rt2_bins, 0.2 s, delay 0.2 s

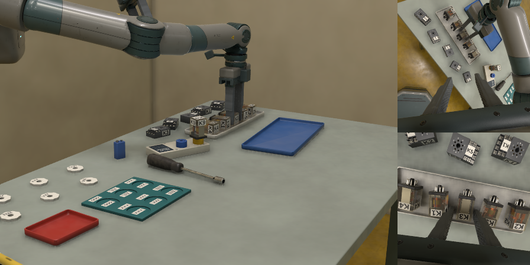R 769 -178 823, 0 0 -100, 61 79 0, 49. L 516 -100 1067, 32 -38 -87, 33 -82 48, 56. Camera 343 -2063 1340, 16 95 -28, 99 -16 1

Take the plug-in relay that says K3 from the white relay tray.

0 128 128 128 128 128 128 238 128 128 128 128 128 128 144
